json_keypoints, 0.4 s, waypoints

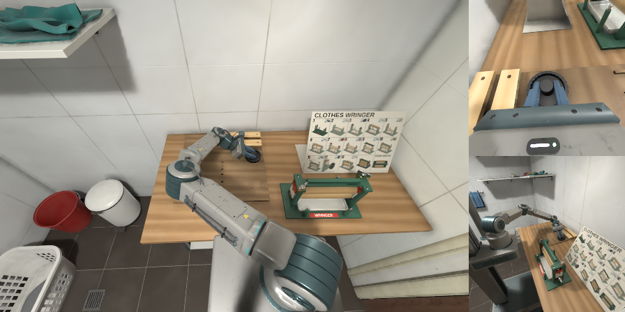R 611 71 811, 5 -79 -61, -100 -5 -1, 27. Base. Camera -1 152 1566, 62 1 -78, 2 -100 0
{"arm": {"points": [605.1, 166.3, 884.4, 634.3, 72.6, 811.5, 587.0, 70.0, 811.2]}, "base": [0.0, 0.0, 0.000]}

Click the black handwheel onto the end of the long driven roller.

{"arm": {"points": [599.3, 151.2, 916.5, 614.8, 59.6, 839.9, 594.8, 58.5, 839.8]}}
